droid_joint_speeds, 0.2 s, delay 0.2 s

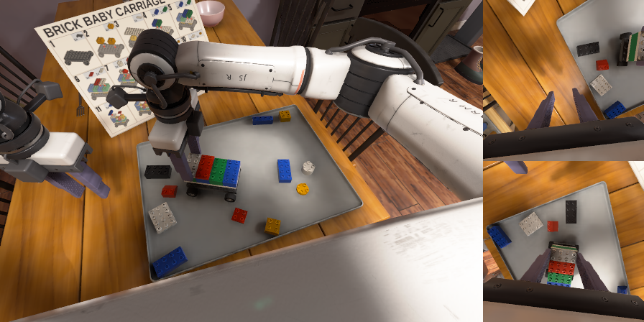R joints 76 7 -82 86 -104 95 10, 436 29 854, 0 0 -100, 92 -39 0, 62. L joints 106 53 -117 115 -87 74 43, 410 243 866, 0 0 -100, -27 -96 0, 44. Torso joints 335. Base. Head -14 57. Camera 138 -17 1290, 53 -13 -84, -24 -97 0

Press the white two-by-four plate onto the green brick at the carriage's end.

[0.00, 0.00, 0.00, 0.00, 0.00, 0.00, 0.00, 0.40, 0.00, 0.00, 0.00, 0.00, 0.00, 0.00, 0.00, 0.65, 0.000, 0.000, 0.000, 0.00, 0.00, 0.00]
